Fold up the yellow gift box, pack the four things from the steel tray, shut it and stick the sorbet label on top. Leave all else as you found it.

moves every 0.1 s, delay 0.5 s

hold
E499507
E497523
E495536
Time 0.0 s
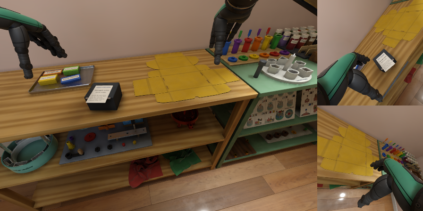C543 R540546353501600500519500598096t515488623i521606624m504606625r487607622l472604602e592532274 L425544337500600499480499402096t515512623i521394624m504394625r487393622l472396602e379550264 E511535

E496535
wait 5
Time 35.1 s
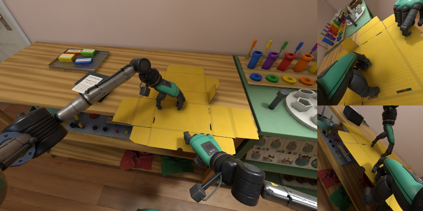C549 R525624303488595528464469588029t516516607i516577607m506543574r490540566l478539560e616571231 L511617348500600500400500500064t515494624i521415625m504416625r488413622l472411609e426576295 E510543

R502480511496505498500i500499500
R503480514493506498500
R503482517491506497500
R504486517490506497500t498502499
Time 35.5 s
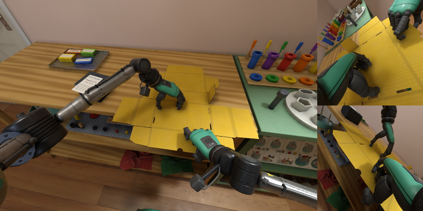C549 R526623309488595529466469589030t517516607i516578608m506543574r490540566l478539560e616571234 L511617349500600500400500500064t515494624i521415625m504416625r488413622l472411609e426576295 E510543

R504490516490506497500
R504493515490506497500
R504493516491507498500t497503498
R505491521494508499500e492496519
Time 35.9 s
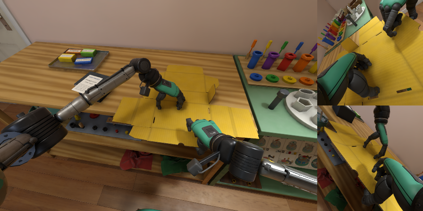C549 R528615313492597523472476593031t517515608i516578608m506543574r490540566l478539560e614570240 L511617349500600500400500500064t515494624i521415625m504416625r488413622l472411609e426576295 E510543

R507490526497509499500e492495518
R509493529499510499500
R510497530500510500500
R511501529500508500500
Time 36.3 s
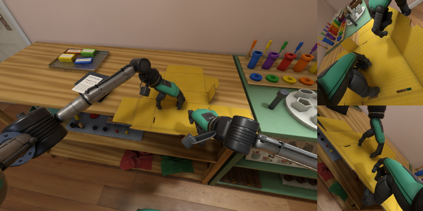C549 R529612317497599510480490597031t517515607i516578608m506543574r490540566l478539560e611569248 L511617349500600500400500500064t515494624i521414625m504416625r488413622l472411609e426576295 E510543

R511505526500506500500
R509508523
R507511521
R506511518
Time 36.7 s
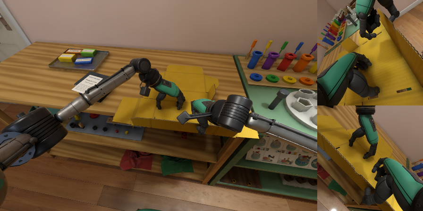C549 R532609326499600506493494600029t516517607i516578608m506543574r490540566l478539560e607569254 L511617349500600500400500500064t515494624i521414625m504416625r488413622l472411609e426576295 E510543

R504511514
R503509510t499501499
R503509508
Rt500501499
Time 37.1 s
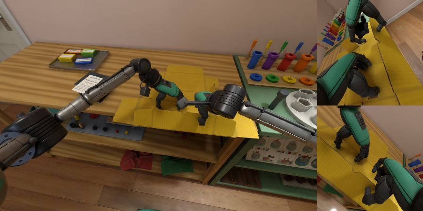C549 R535610335499600506499494600029t515517607i516578608m506543574r490540566l478539560e605569257 L511617349500600500400500500064t515494624i521414625m504416625r488413622l472411609e426576295 E510543

R503507506 L498518500
R502501497500497500500
R502495488501494500500t500502499
R504492478501491500500
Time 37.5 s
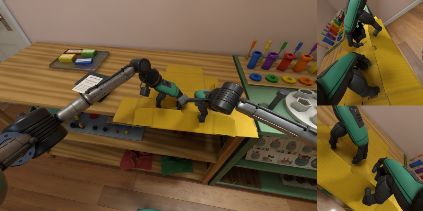C549 R536612338499600506499494600030t515516607i516578608m506543574r490540566l478539560e604570258 L511617349500600501400500500064t514494624i520414625m503415625r488413622l472411609e426576295 E510543

R506493472500489500500e522487479
R510497469499487500500 L497517499
R514500470499486500500t500499500
R518492477499488500500
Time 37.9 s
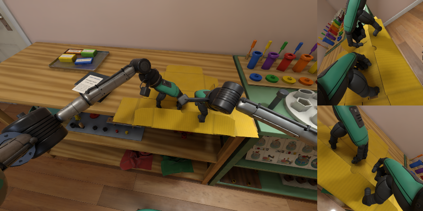C549 R536611337499600506497494600029t516517607i516578608m506543574r490540566l478539560e606569256 L511617349500600500400500500064t515494624i520414625m504416625r488413622l472411609e426576295 E510543

R522481484498490500500
R524474489497492500500t500499500
R522475490497493500500
R514484494
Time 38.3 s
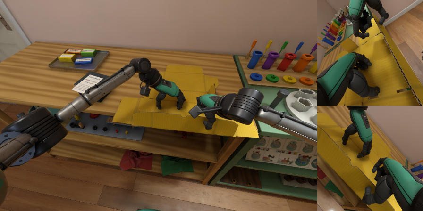C549 R538608324499600507481493598028t516517606i516578608m506543574r490540566l478539560e615563245 L511617348500600500400500500064t515494624i520414625m504416625r488413622l472411609e426576295 E510543

R505494499498498500500
hold
hold
R501501502500500500500
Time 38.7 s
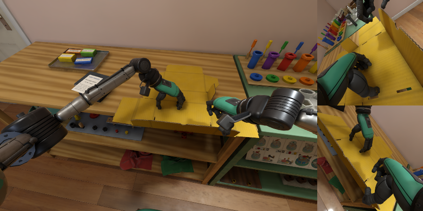C549 R547600317498600504468495595029t516517607i516578608m506543574r490540566l478539560e622554235 L511617348500600500400500500064t515494624i520415625m504416625r488413622l472411609e426576295 E510543

R501501502t501498504i500503505m500500504r500500501
Rt503491512i501512514m499503520r500498512l501499504
Rt499482516i502522516m498524542r498512541l501500525
Rt499477512i503523510m498555545r497541554l497523546
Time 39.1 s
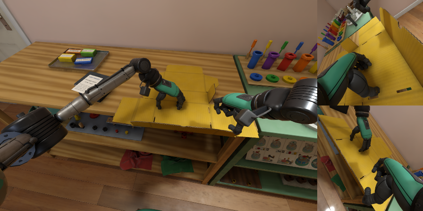C549 R550597316498600503465497594029t516516607i516578608m506543574r490540566l478539560e623552234 L511617348500600500400500500064t515494624i520415625m504416625r488413622l472411609e426576295 E510543

Rt499481505i505514503m499553530r497565542l492558540
Rt501489501m500539510r499550518l492563518
Rt499495500i502501500m500518500r501527501l496540500
Rr501513498l500518494
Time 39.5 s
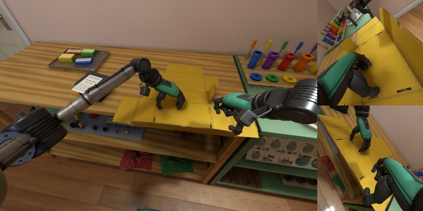C549 R550597316498600503465497594039t518511615i516586618m506544587r490538573l479538562e623552234 L511617348500600500400500500064t515494624i520415625m504416625r488413622l472411609e426576295 E510543

hold
R501501501501500500500t499505501i500496501m500495500r500498499l501493503
R503501498505498502500t500510501i500491501m500489500r500489499l500490505
R506500495509496504500t500515501i500488501m500488500l500490505
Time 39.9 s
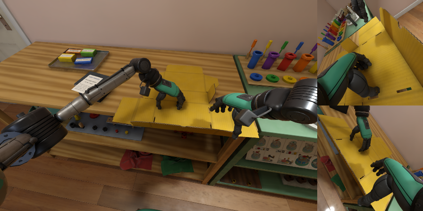C549 R550597316498600503465497594096t517489623i521605624m504600626r487597623l472594607e623552234 L511617348500600500400500500064t515494624i520415625m504416625r488413622l472411609e426576295 E510543

R507500492511495505500t500513500i500488500m500488500r500489500l500495502
R507500492511495505500t500510500i500490500m500494500r500494500
R506501493511494505500t500506500i500497500r500493500
R506500494511494505500t500502500r500499500
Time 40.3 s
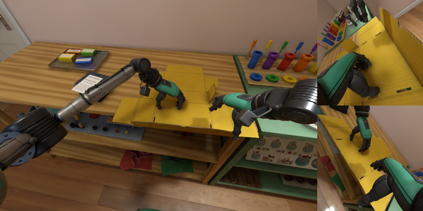C549 R550597315498600504465495594096t515491624i521603625m504603625r488603622l473597606e623552232 L511617348500600500400500500064t515494624i520415625m504416625r488413622l472411609e426576295 E510543

R507500494510495506500t500502500i501500500m500499500r500497500l500499500
R507505496510496506500t500512500i500493500m500496500
R506521505509498504500t501521498i500488500m500494500
R505536515507499504500t500498500i500499500m500497500
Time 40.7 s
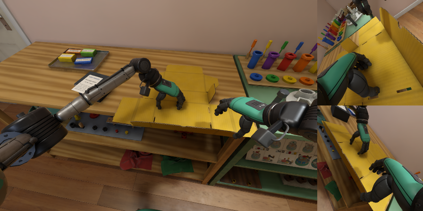C549 R552597312491598520459478589068t515506624i521588626m504590625r488590621l473589609e626545219 L511617349500600500400500500064t515494624i520415625m504416625r488413622l472411609e426576295 E510543

R504544520506499504500i500503500
R505538521505500503500
R505517527
R503497533
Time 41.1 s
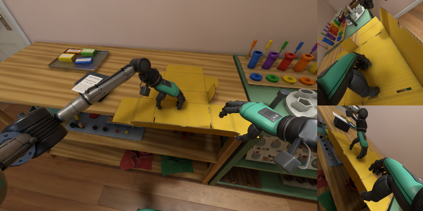C549 R555598310482592534456462581058t515513625i521585626m504588625r488587621l473588609e627541212 L511617349500600500400500500064t515494624i520415625m504416625r488413622l472411609e426576295 E510543

R498489535498502499500
R492491533495505497500
R484494531491508495500e492506539
R478497528487510494500t499502500
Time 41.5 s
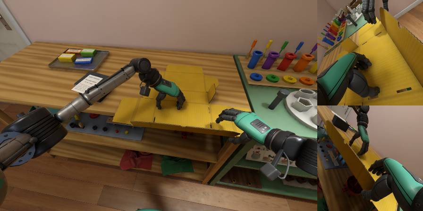C549 R556613317477589540457454578062t515509624i521586626m504586625r488587621l473588609e625551218 L511617348500600500400500500064t515494624i520415625m504416625r488413622l472411609e426576295 E510543

R476501523485511493500
R475504515484511494500t499503500
R476506508484511494500
R476508502484512495500
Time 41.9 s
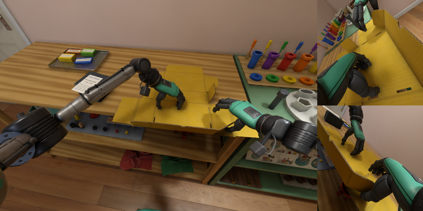C549 R555610330481591537460458581065t516506624i521586626m504586625r488587621l473588609e623553231 L511617349500600500400500500064t515494624i520415625m504416625r488413622l472411609e426576295 E510543

R477511496485514496500t502503500
R479511492488513497500
R488508494493508499500
Rt503500500
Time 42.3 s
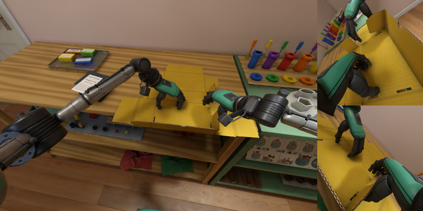C549 R545610337494598519470480593064t514506624i521586626m504586625r488587621l473588609e616557248 L511617348500600500400500500064t515495624i520415625m504416625r488413622l472411609e426576295 E510543

hold
Rt502499500
Rt502498500
R505499505501497500500
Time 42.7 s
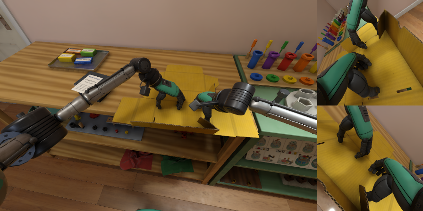C549 R537614334500600500487500599061t513510624i521586626m504586625r488587621l473588609e609560258 L511617348500600500400500500064t515494624i520415625m504416625r488413622l472411609e426576295 E510543

R515495512503491500500
R525492513504486501500t501498500
R531493507505484502500t500498501e521484476
R534497499507485503500t499499500e522485469
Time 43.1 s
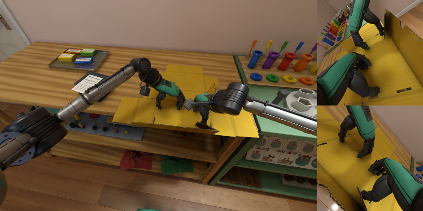C549 R536614334500600500488500599061t515510624i521586626m504586625r488587621l473588609e609561258 L511617348500600500400500500064t515494624i520415625m504416625r488413622l472411609e426576295 E510543

R534500494509487504500e522487463
R534502491508486504500
R535501489505484504500t499500500
R535499489504483504500
